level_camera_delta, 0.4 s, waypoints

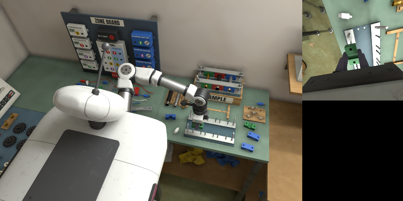R 157 1081 727, -1 100 0, 28 0 96, 30. Base. Camera 2034, -6 76 64, 100 8 0

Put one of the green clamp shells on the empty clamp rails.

R502512498500501499470 B500500500
